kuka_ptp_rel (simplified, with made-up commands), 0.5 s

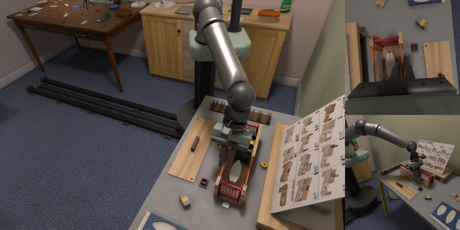R joints 12 69 32 53 129 -49 -131, 812 -24 68, 34 -15 -93, -41 -91 0, 14. Torso joints 460. Base. Camera 1229 -146 671, -73 -6 -68, -2 100 -6

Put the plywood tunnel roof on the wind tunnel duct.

PTP_REL {A1 0.37, A2 -1.15, A3 0.72, A4 0.15, A5 0.21, A6 -1.13, A7 -0.48}
GRIP(17.7)
